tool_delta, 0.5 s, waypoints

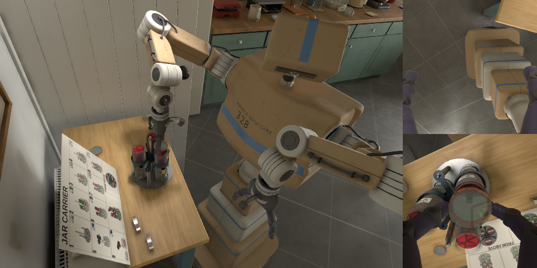R -82 738 677, 0 100 0, -4 0 -100, 48, tips 0 -32 146, 0 32 146. L 221 681 371, 0 100 0, -62 0 79, 126, tips 0 75 146, 0 -74 147. Base. Camera 955, 7 70 71, 99 -10 0

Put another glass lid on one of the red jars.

R501501511500500500485t500511497i500482496 L500500500 B500500500
